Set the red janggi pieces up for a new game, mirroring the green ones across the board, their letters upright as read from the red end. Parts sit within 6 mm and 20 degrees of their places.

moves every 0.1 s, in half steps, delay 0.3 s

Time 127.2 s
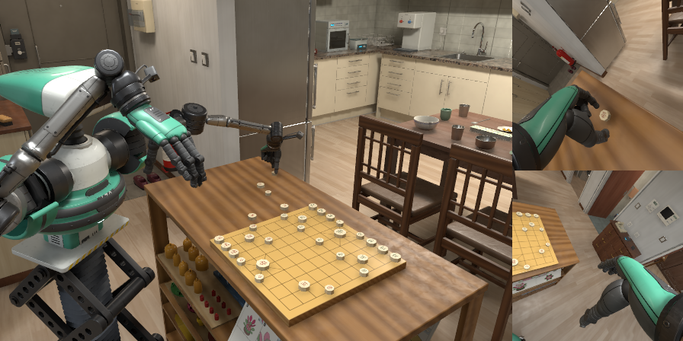C524 R458580434500600500593500463096t515488623i521606624m504606625r487607622l472604602e384583399 L517678667500600500518500402030t515485624i516422626m506456574r490459566l479461560e439609624

hold
L501498498
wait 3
L498504506t500495500i499505500
L495510511
L495514513t500499500i500501500
L498514510501498498500t501495499i501506499m500500499r500500499l500500499
L500520506t500499500i500501500m500501500r500501500l500499500
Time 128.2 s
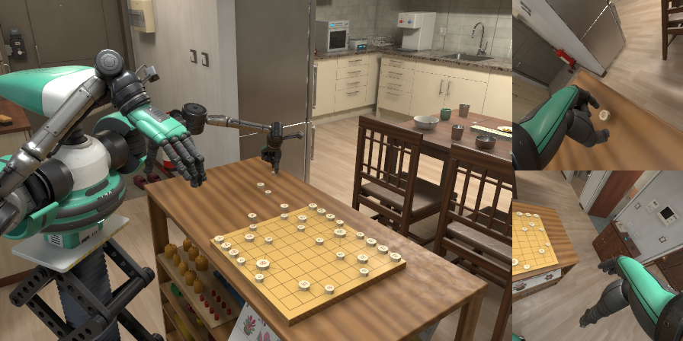C524 R458580434500600500593500463096t515488623i521606624m504606625r487607622l472604602e384583399 L517678667500600500518500402029t515484624i515423626m506456574r490459566l479461560e439609623

L499524502t500498500i500504500
L497518501t500501500i500499500m500500501
L500512500i500499500
L500512500499500502500l500501500
hold
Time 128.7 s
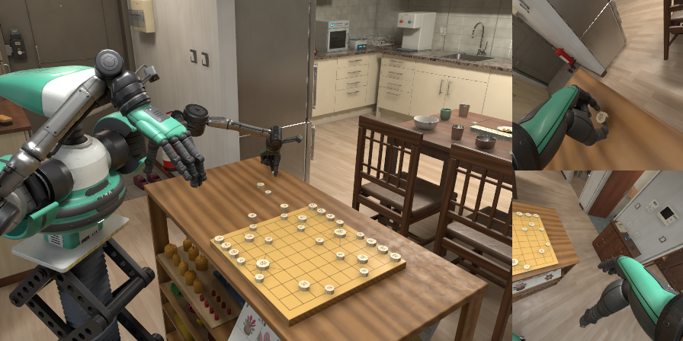C524 R458580434500600500593500463096t515488623i521606624m504606625r487607622l472604602e384583399 L516683669500600500518500402021t515479624i515428625m506457574r490460566l478461560e440611623

Lt500500501i500498501r500499500
hold
Lt500498500i500500501
L499510502496500500500t500495500i500504500
L500510504t500494500
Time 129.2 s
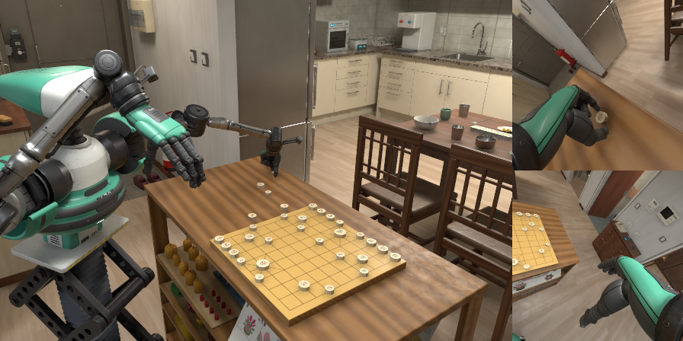C524 R458580434500600500593500463096t515488623i521606624m504606625r487607622l472604602e384583399 L516683669500600501518501402022t515480624i515428625m506457575r490460566l478461560e441611622

Li500505500
Lt500496500i500504500
Lt500495500
Li500504500
Lt499496500i500505500
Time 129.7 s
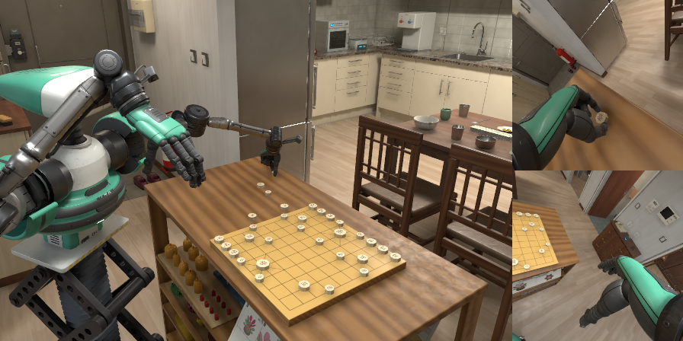C524 R458580434500600500593500463096t515488623i521606624m504606625r487607622l472604602e384583399 L516683670500600501519501402015t515474625i515431625m506457575r490459566l478461560e441611622

L501508498t499495500
L501496498t499500500i501503500
L500482494496502500500t501496499i501506499m500500499r500500499
L500474485497510501500t502491497i502510497m500500497r500500497l501499498
L499474467500520500500t502486495i501513496l501499497
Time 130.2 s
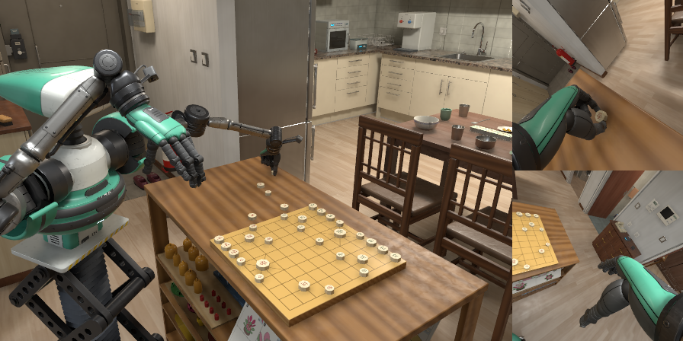C524 R458580434500600500593500463096t515488623i521606624m504606625r487607622l472604602e384583399 L516683670500600500519500402009t515469625i515432626m506457575r490459566l478461560e441611622

L500480437501538498500m500500497r500500497
L501488409499556497500t501486496m500500497r500500497l501500497
L501490392498566499500i502512497m500500497e436518530
L502492386498570499500m500500497r500500497l500500498e442520524
L503492384499572497500t501487496m500500497l500500498e452518517
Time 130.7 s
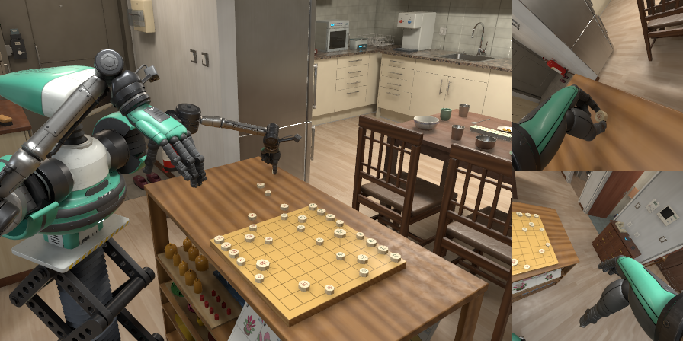C524 R458580434500600500593500463096t515488623i521606624m504606625r487607622l472604602e384583399 L517678659500600500496500400008t515468624i515434625m507456571r490459563l479460557e433610627

L503492382499574497500m500500497r500500497l500500498e462512512
L501492383498574499500
L500490385498572499500m500500497r499499498l500499498
L503484384498572499500
L501482383498574499500
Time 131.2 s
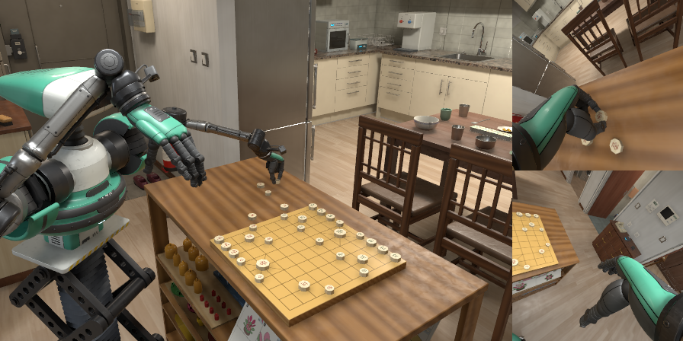C524 R458580434500600500593500463096t515488623i521606624m504606625r487607622l472604602e385584399 L517676628500600500435500424007t515468624i515434625m507456566r491460559l479460553e419614634

L501474383499574497500i502513496m500499498r500499499l500499499
L503468384499572497500
L503476384498572499500
L503492384498574499500r500499499
L503500384498572499500
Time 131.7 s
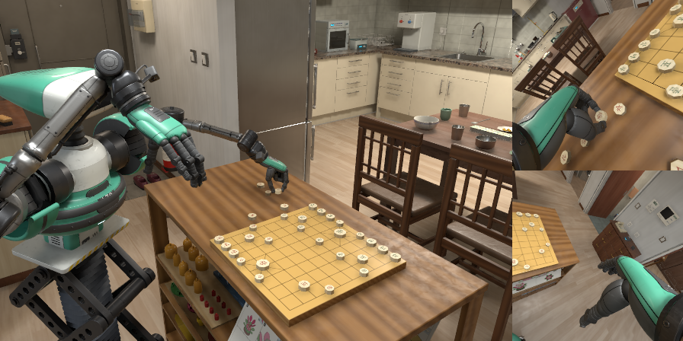C524 R458580435500600500593500463096t515488623i521606624m504606625r487607622l472604602e385584399 L517671596500600500402500482008t515468624i515434625m507456563r490458557l478459551e417614634

L503500384498572499500
L503500384498572499500
L505500385498572499500e572480463
L503502384498574499500e578476452
L505502385498572499500e581476441
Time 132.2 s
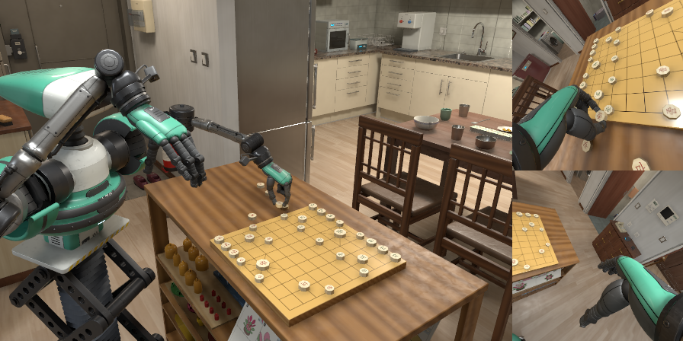C524 R458580435500600500593500463096t515488623i521606624m504606625r487607622l472604602e385584399 L517669565500600500412500548008t515468624i515434625m507455562r490457556l478459551e427611630

L505504385498572499500
L505502385498572499500
L505502385498572499500
L504502387497570497500
L503504399497562497500e557508400
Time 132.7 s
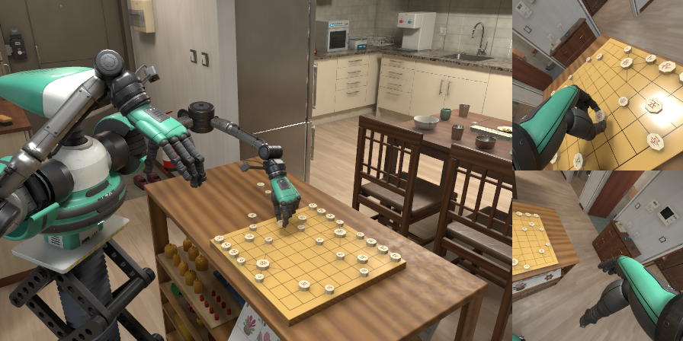C524 R458580434500600500593500463096t515488623i521606624m504606625r487607622l472604602e385584399 L518669533499600500463500593008t515468624i515434625m507455562r490457556l478459551e448606616

L503504421498550499500e542508409
L501500451500530500500
L498500478500514500500
L500498494
L500500500499502497500
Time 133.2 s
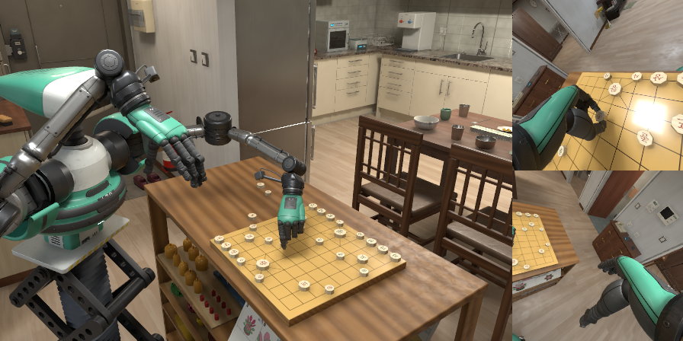C524 R458580434500600500593500463096t515488623i521606624m504606625r487607622l472604602e385584399 L518670507499600499518501598008t515468624i515434625m507455562r490457556l478459551e465608589

hold
L500500500
hold
hold
L507514505500496500500
L513528510502492501500
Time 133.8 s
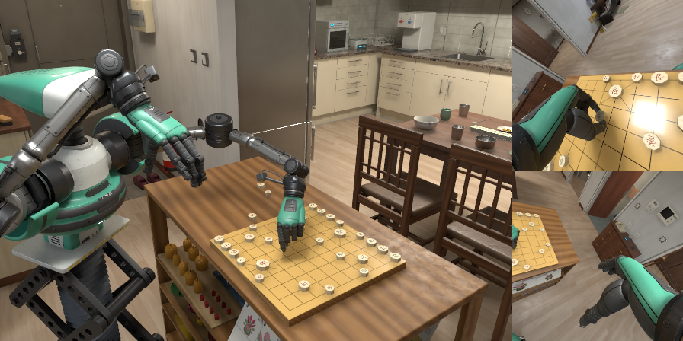C524 R458580434500600500593500463096t515488623i521606624m504606625r487607622l472604602e385584399 L518670505500600499523501597008t515468624i515434625m507455562r490457556l478459551e466609586

L510532508
L503530503500498500500
L500520500
L500510500
L500504500
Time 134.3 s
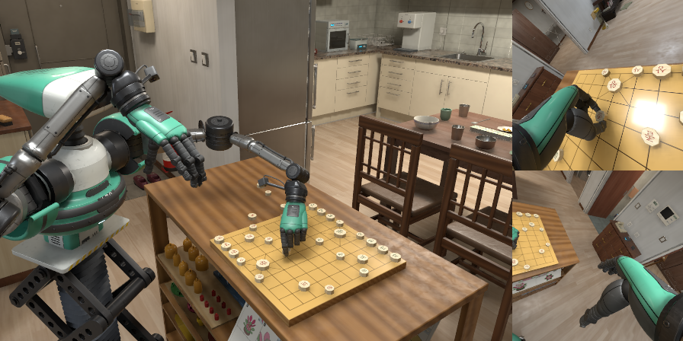C524 R458580434500600500593500463096t515488623i521606624m504606625r487607622l472604602e385584399 L520676506500600500519500598008t515468624i515434625m507455562r490457556l478459551e467611585

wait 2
L500502500t501494499i501506499
Lt500501500i500501500
Li500499500
Lt500502500i500499500
L500500500t500503500i500498500
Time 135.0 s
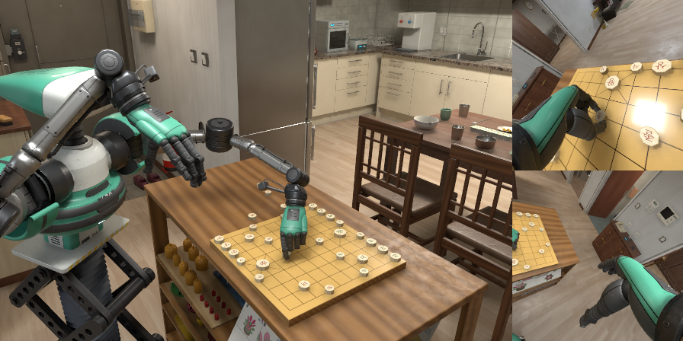C524 R458580434500600500593500463096t515488623i521606624m504606625r487607622l472604602e385584399 L520678506500600499519501598008t516468624i515434625m507455562r490457556l478459551e467612585

L500496500t500504500i500498500
L499484502t500511500i500494499m500501504r500500503l500500502
L498470504i500496500m500501506r500501504l500501503
L497462518500498500500t500506500i500498500m500500506r500502507l501502506
L495464539500496500500m499500506e487478536
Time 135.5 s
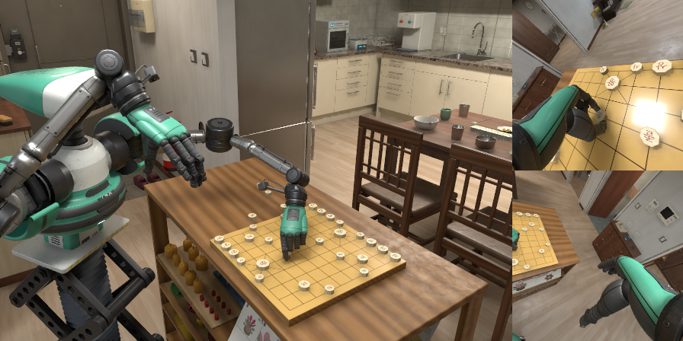C524 R458580434500600500593500463096t515488623i521606624m504606625r487607622l472604602e385584399 L520678506500600500519501598013t515471624i515430626m507455562r490457556l478459551e467612585

L492474572500494500500i500501500m499500506r500500504l500500503e475482561
L487486603500494500500r500500502l500500502e463490578
L483494623499492502500m500500502r500500502l500500502
L486492628499490502500m500500501
L485496630502490501500r500500501
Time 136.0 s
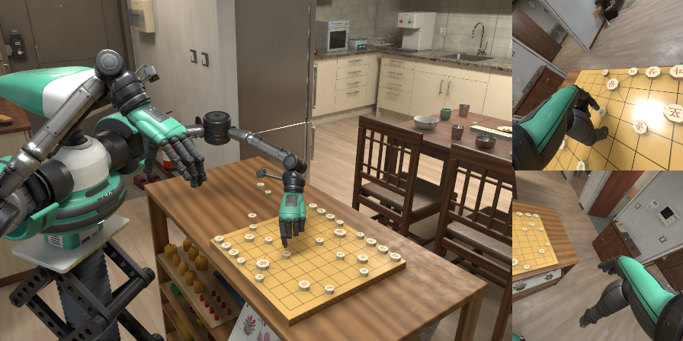C524 R458580434500600500593500463096t515488623i521606624m504606625r487607622l472604602e385584399 L519670515500600499516501599023t515480624i515427625m506456572r490459563l479460557e463608594

L484496628502492501500
L484496628499492502500
L485500630499492502500
L487502631502490501500
L487506629502490501500
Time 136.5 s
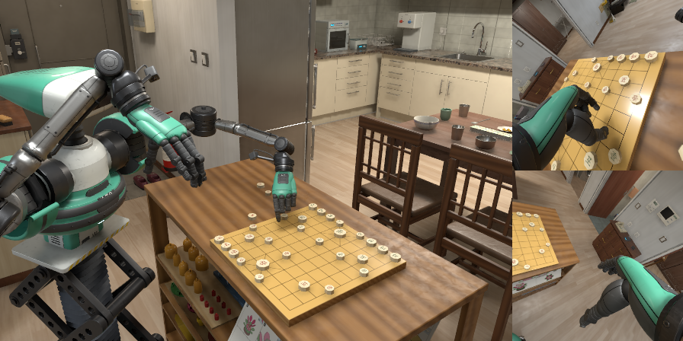C524 R458580435500600500593500463096t515488623i521606624m504606625r487607622l472604602e385584399 L515668550500600499507501600023t515480624i515427625m506457574r490459565l478460559e448609616

L486520628502492501500
L486534628500492500500
L487534629500490500500
L486528626502490501500
L488518612502492501500
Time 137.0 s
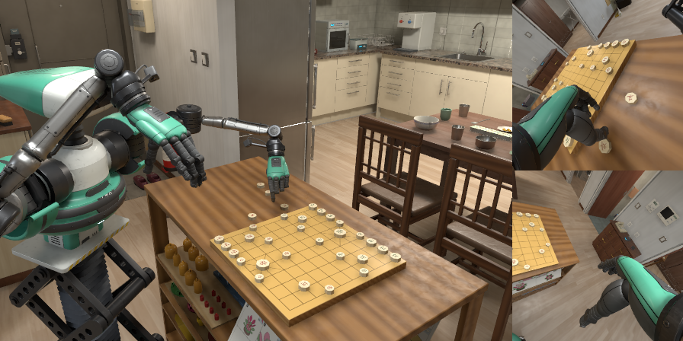C524 R458580435500600500593500463096t515488623i521606624m504606625r487607622l472604602e385584399 L512670586500600499499501600023t515480624i515427625m506457574r490459566l478460559e434610627

L489510593502494501500
L493506558502496501500
L498504525
L500502506
L499500502
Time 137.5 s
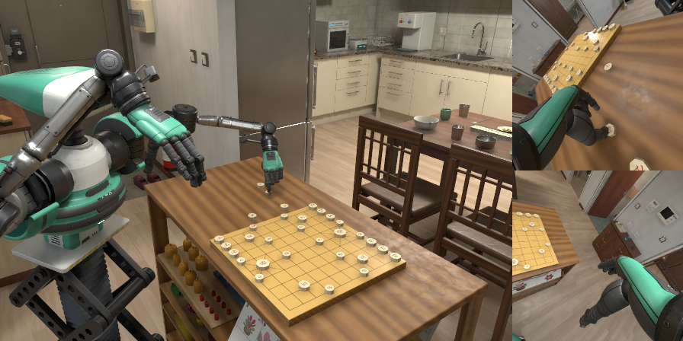C524 R458580435500600500593500463096t515488623i521606624m504606625r487607622l472604602e385584399 L508677618500600499491501600023t515480624i515427625m506457574r490459566l478460559e430611629

hold
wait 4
L500498500
hold
hold
L500498500
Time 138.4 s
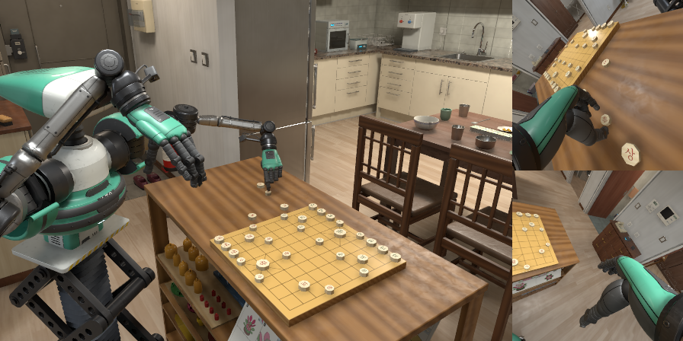C524 R458580434500600500593500463096t515488623i521606624m504606625r487607622l472604602e385584399 L508678621500600500490500600023t515480624i515427625m506457574r490459566l478460559e430611629

hold
L500502500
L499514502
L501526503500498500500
L502526501
L500520500
L498514499
L498510499
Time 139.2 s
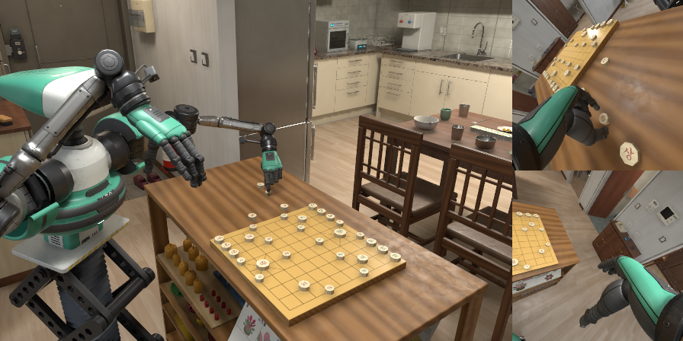C524 R458580434500600500593500463096t515488623i521606624m504606625r487607622l472604602e385584399 L508680621500600500490500599023t515480624i515427625m506457574r490459566l478460559e431612629

hold
hold
hold
hold
hold
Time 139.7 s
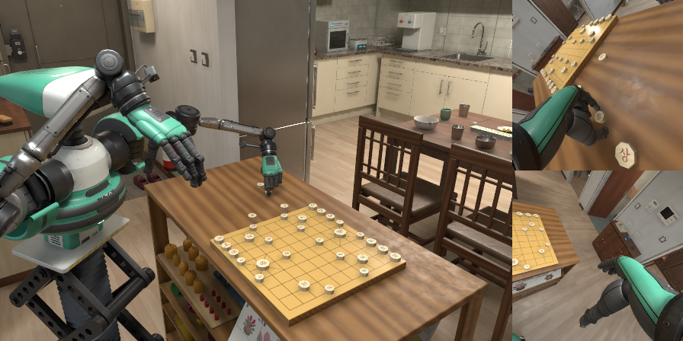C524 R458580434500600500593500463096t515488623i521606624m504606625r487607622l472604602e385584399 L508684621500600500489500599023t515480624i515427625m506457574r490459566l478460559e432612628

L500500500
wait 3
L499500497t500496500i500505500
hold
L501500498t500496500i500505500
Lt500496500i500505500
L500500500i500505500
Lt499497500i500505500
Lt499496500i500506500
L500496500i501506500
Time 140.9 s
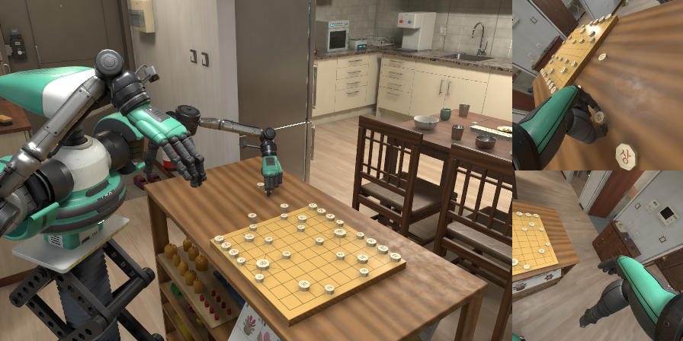C524 R458580434500600500593500463096t515488623i521606624m504606625r487607622l472604602e385584399 L508684621500600500489500599015t516475624i515432626m506457574r490459566l478460559e432612628

L500484500t500497499i500504498
L499472497t501492498i501508497m500500498r500500498l501500499
L502466486500494500500t502487496i502512495m500500497r500500497l501500497
L506468466500484500500m500500497
L511470433500470500500t502487497i502512497m500500497r500500497l500500497
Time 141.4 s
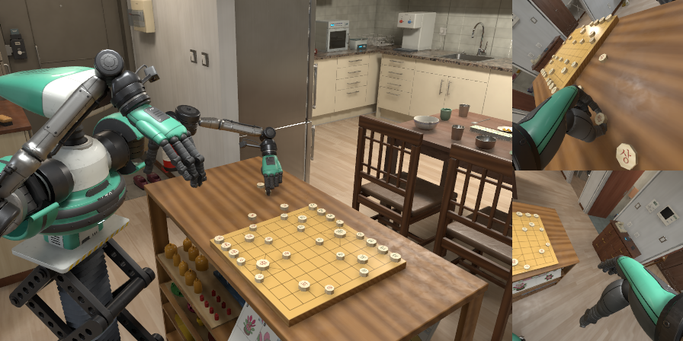C524 R458580434500600500593500463096t515488623i521606624m504606625r487607622l472604602e385584399 L508683621500600500489500599011t515473625i516437626m506457574r490459566l478460559e431612628

L516470405500460500500m500500497r500500497
L519464387499452502500m500500497l500500498
L522462379499448502500m500500497r500500497l501499498
L521472377498446499500
L520486378498446499500i501513496m500500497r500499497l500499498
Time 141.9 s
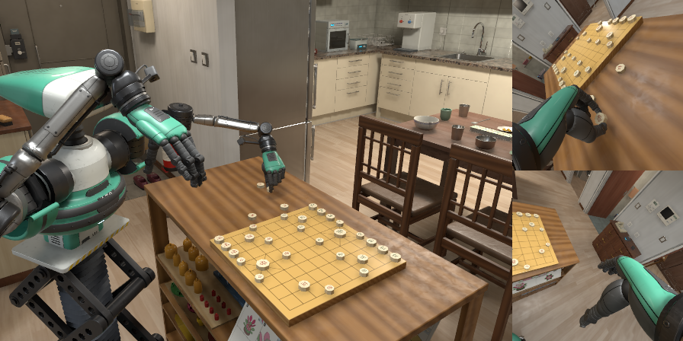C524 R458580435500600500593500463096t515488623i521606624m504606625r487607622l472604602e385584399 L511675607500600500469500595010t515472624i516438626m506456569r490459561l479460555e424610632

L522494379500446500500
L523496377500446500500m500500497l500499498
L522498375498446499500i502512496m500499498r499499499l500499499
L524498376500446500500e579510455
L523500377500446500500e591506438
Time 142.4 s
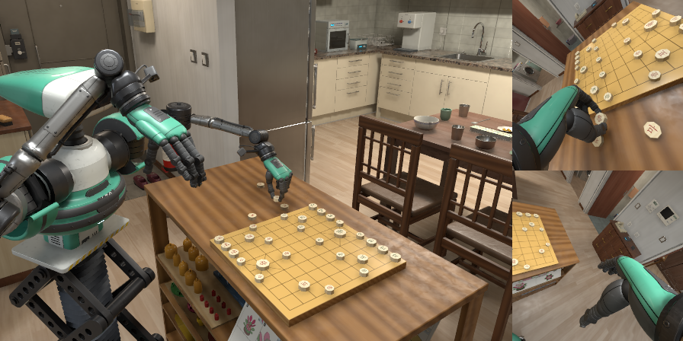C524 R458580435500600500593500463096t515488623i521606624m504606625r487607622l472604602e385584399 L516669574499600500427499568010t516472624i515438626m506456565r490459557l479459552e426609631

L525500378501446498500
L524504380502444501500
L525504378502444501500
L525506378502446501500
L525506378502446501500
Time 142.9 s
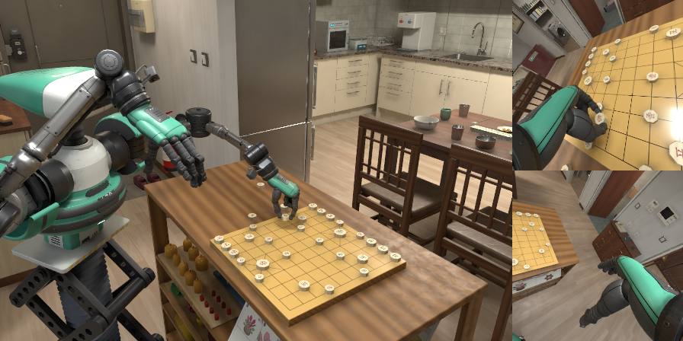C524 R458580435500600500593500463096t515488623i521606624m504606625r487607622l472604602e385584399 L522668540499600499403500525010t516472624i515438625m506455563r490458556l478458551e447612617

L523506377503446499500e554506338
L522506379503446499500e536504331
L520504394502452501500e514504341
L516508416502462501500
L509502447501476498500
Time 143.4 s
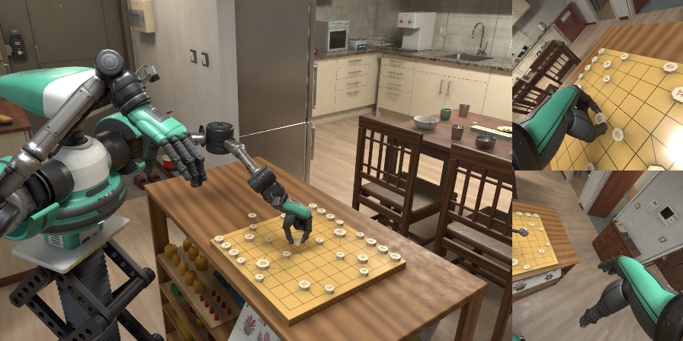C524 R458580435500600500593500463096t515488623i521606624m504606625r487607622l472604602e385584399 L528670506499600499403499474010t516472624i515438625m506455563r490458556l478458551e468615580

L503502477501488498500
L502500494
hold
hold
hold
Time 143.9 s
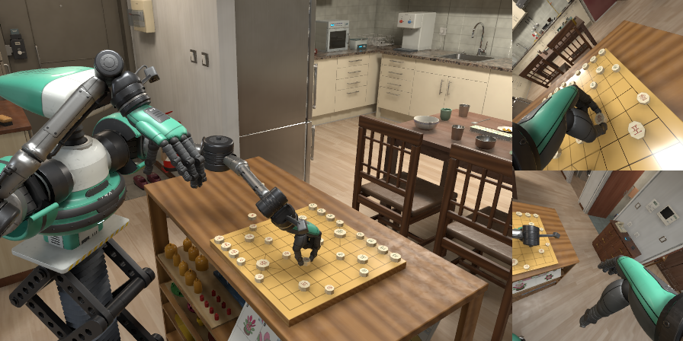C524 R458580434500600500593500463096t515488623i521606624m504606625r487607622l472604602e385584399 L531671487500600499415499447010t516472624i515438625m506455563r490458556l478458551e468616550

L500514496
L500528494
L502532496
L500526500
L500516500
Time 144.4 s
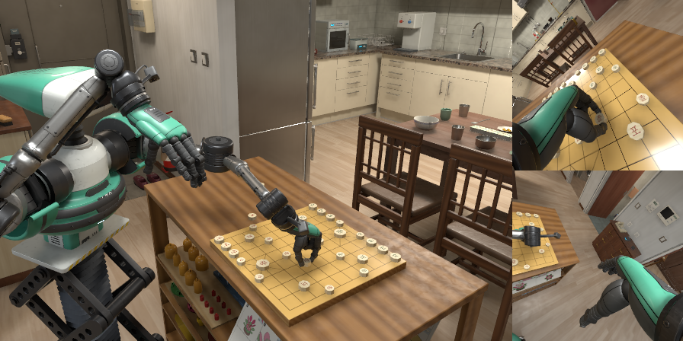C524 R458580434500600500593500463096t515488623i521606624m504606625r487607622l472604602e385584399 L531672486500600499415500447010t516472624i515438625m506455563r490458556l478458551e468616549

L500510500
hold
hold
hold
Lt500487496m500500499r500499499
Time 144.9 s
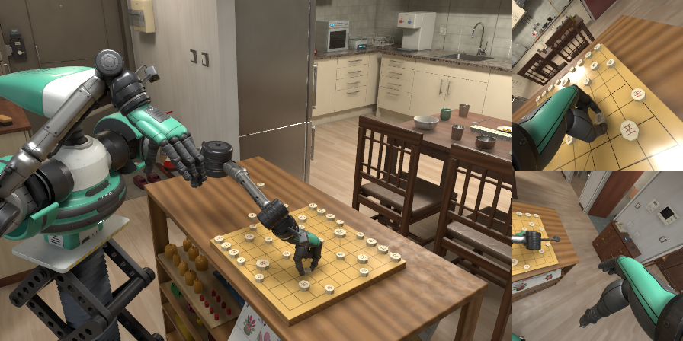C524 R458580434500600500593500463096t515488623i521606624m504606625r487607622l472604602e385584399 L532678486500600499415500447010t516472624i515438625m506455563r490458556l478458551e467619548

Lt500490497i501509497
L500502500t500497499i500503499m501500500r500500499
Lt500501500i500499500m500500501r500501500
Lt501501500
Lt501501500i500498500
L500500500t501502500i500497500
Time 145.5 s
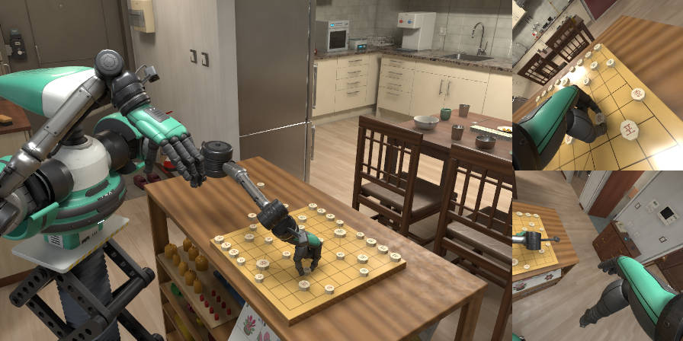C524 R458580434500600500593500463096t515488623i521606624m504606625r487607622l472604602e385584399 L532678486500600499415500447011t515472624i515438625m507455562r490457556l478458551e467619548

L500496500t500505500i500491500m500500502r500500502l500501501
L500484500t500510500i500485500m500502504r500501504l500500503
L498470504500498500500t499507500i499489500m500500506r500501503l500502505
L495466517500496500500t500503500i500495500m500500506r500501506l500501503
L493468538500492500500m500500506l501502504
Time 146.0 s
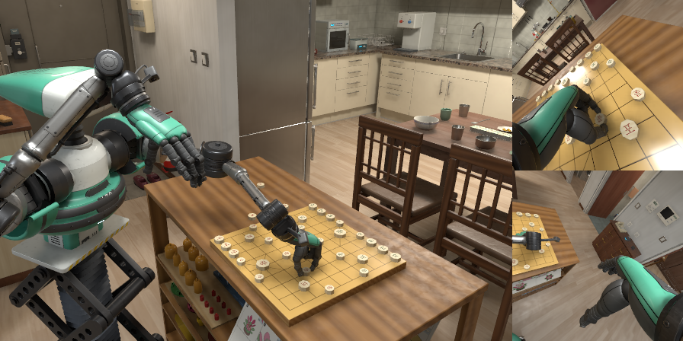C524 R458580434500600500593500463096t515488623i521606624m504606625r487607622l472604602e385584399 L531678486500600499415500447017t516476624i515434625m506455564r490458557l478458551e467619548

L486478570500482500500t500499500i500501500r500500504e511486563
L478488599501474503500m500500503r500500502l501501503e509490584
L475494617501472503500r500500502e501496596
L473492623500470500500m500500501
L472494625500468500500
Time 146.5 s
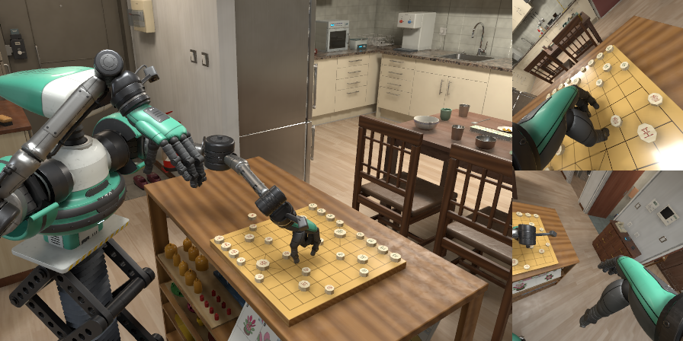C524 R458580434500600500593500463096t515488623i521606624m504606625r487607622l472604602e385584399 L530671494501600499420500441027t516482624i515424625m506456573r490460564l479461558e469616557

L472496625501468503500
L474496626501468503500
L474498626501468503500e468492586
L471498627501468503500e464490582
L471498627501468503500e455492581
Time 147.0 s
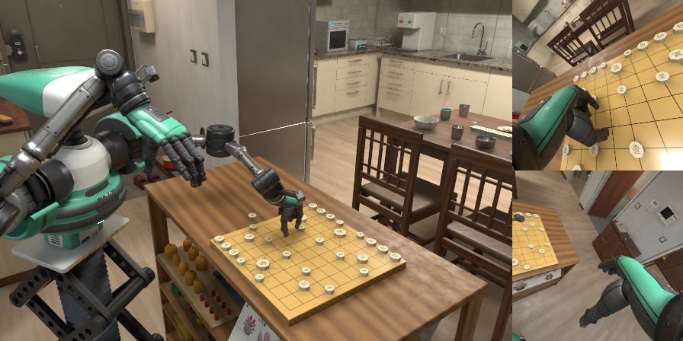C524 R458580435500600500593500463096t515488623i521606624m504606625r487607622l472604602e385584399 L523669527501600499439500420027t515482624i515424625m506456574r490460566l479461559e467616584

L472498625501468503500
L472500625501468503500
L472502625502468501500
L475504624502468501500
L475518624502468501500
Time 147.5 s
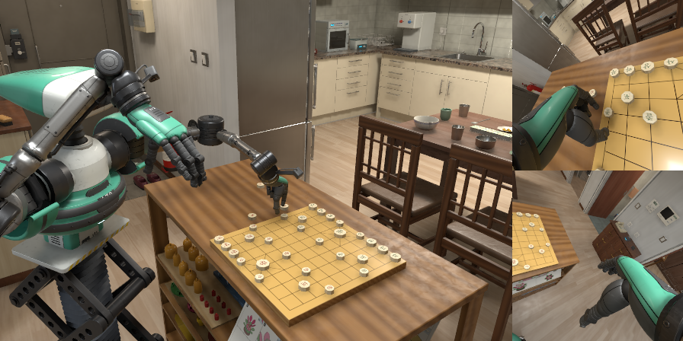C524 R458579435500600500593500463096t515488623i521606624m504606625r487607622l472604602e385584399 L516668562500600499466500406027t516482624i515424625m506456574r490460566l479461559e456614607

L475530624500468500500
L473530623499468502500
L473522623500468500500
L475514624500468500500
L474508619502470501500
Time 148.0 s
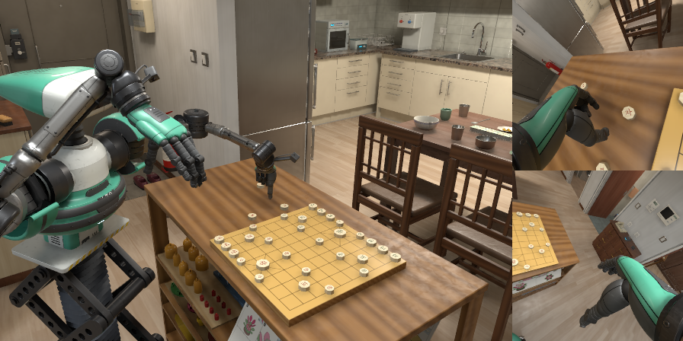C524 R458580434500600500593500463096t515488623i521606624m504606625r487607622l472604602e385584399 L510672596500600500495500400027t516482624i515424625m506456574r490460566l479461559e440613623

L478506606502474501500
L481506587500478500500
L489504554500486500500
L494502524
L497500507502498501500
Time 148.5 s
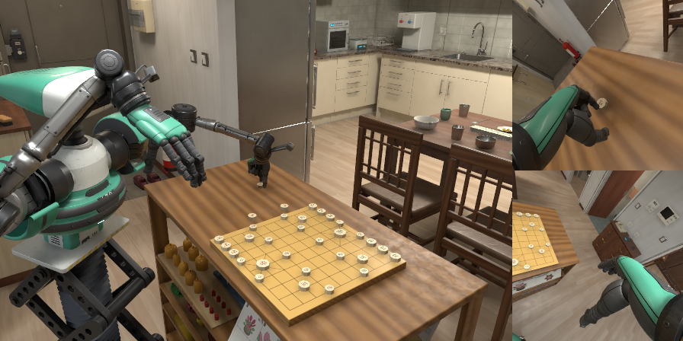C524 R458580435500600500593500463096t515488623i521606624m504606625r487607622l472604602e385584399 L503677629500600500524500403027t516482624i515424625m506456574r490460566l479461559e429610630

L499500502
L500500500
hold
hold
L502514505
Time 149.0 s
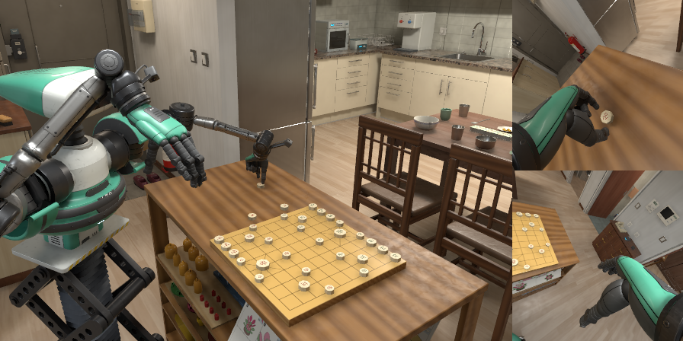C524 R458580434500600500593500463096t515488623i521606624m504606625r487607622l472604602e385584399 L501677636499600500530500405027t516482624i515424625m506456574r490460566l479461559e427610631

L503528508501498498500
L502528505
L501522503
L500514500
L498508499
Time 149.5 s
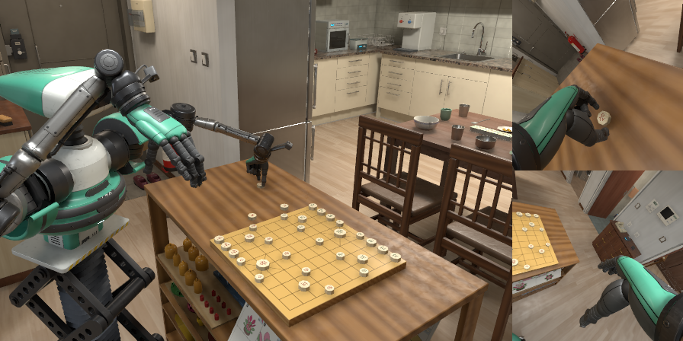C524 R458580434500600500593500463096t515488623i521606624m504606625r487607622l472604602e385584399 L502681638500600500531500405027t516482624i515424625m506456574r490460566l479461559e428610630

hold
L500500500
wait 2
L499500502t499498500i500502500
Lt499495500i500504500
Li500504500
L499498502t500496500i500504500
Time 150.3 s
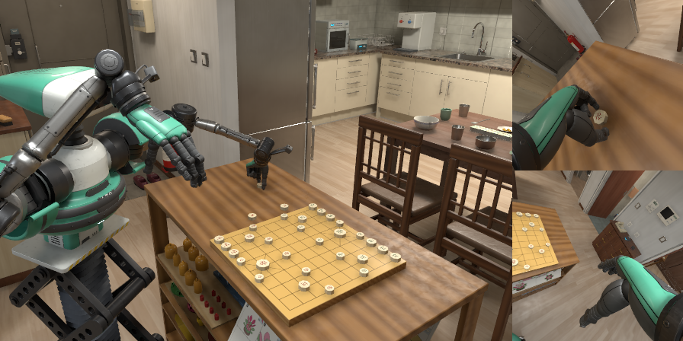C524 R458580434500600500593500463096t515488623i521606624m504606625r487607622l472604602e385584399 L502684638500600500531500405027t516482624i515424625m506456574r490460566l479461559e429611630

Lt500496500i500504500
Lt500496500i500504500
Lt500496500i500504500
L498496499t500496500i500504500
L498484499t500499500i500501500
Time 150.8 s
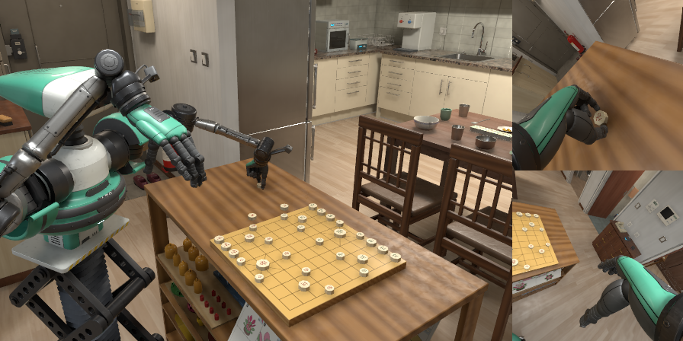C524 R458580434500600500593500463096t515488623i521606624m504606625r487607622l472604602e385584399 L502684638500600500531500405018t515476624i515429625m506456574r490460566l479461559e428611630

L499472497500502500500t501495499i501505499m500500499r500500499
L501468483500510500500t501490497i501510497m500500497r500500497l500500498
L502472464500522500500t501488497i501512497l501500497
L501482435499542502500m500500497r500500497
L502492408500558500500t501488497i502512497m500500497r500500497l501499497
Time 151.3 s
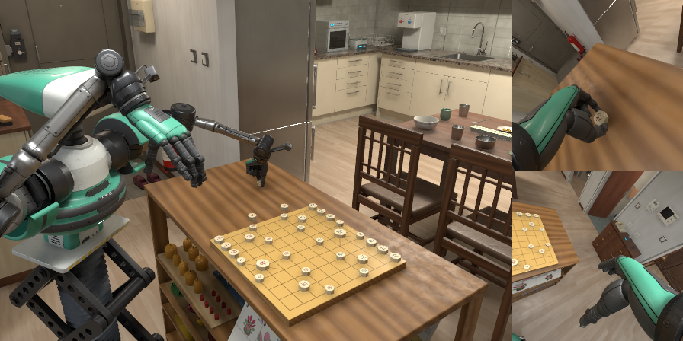C524 R458580435500600500593500463096t515488623i521606624m504606625r487607622l472604602e385584399 L501681638500600500530500405014t515474624i515432625m506456574r490460566l479461559e427610630

L500494390500568500500m500500497r500500497
L501492383500572500500m500500497r500500497l500500498e491502505
L502486382500574500500m500500497r500500497l500500498e499504502
L503478382500574500500e502502501
L503468382498574499500m500500497r500499498l500499498e507498499
